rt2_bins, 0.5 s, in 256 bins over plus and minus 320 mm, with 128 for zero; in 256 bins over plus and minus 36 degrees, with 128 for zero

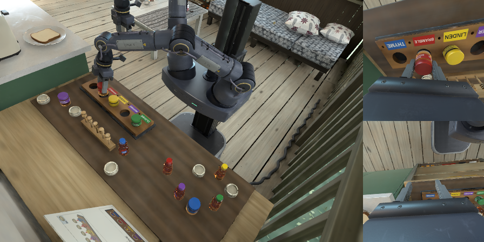R 272 -369 1000, 0 0 -100, -1 100 0, 62. L 494 -267 868, 20 -5 -98, 25 97 0, 43. Base. Camera 888 457 1577, -55 -35 -75, -66 74 13

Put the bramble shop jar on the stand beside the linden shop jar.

0 128 128 128 128 128 128 112 128 128 124 128 128 128 176 128 128 128
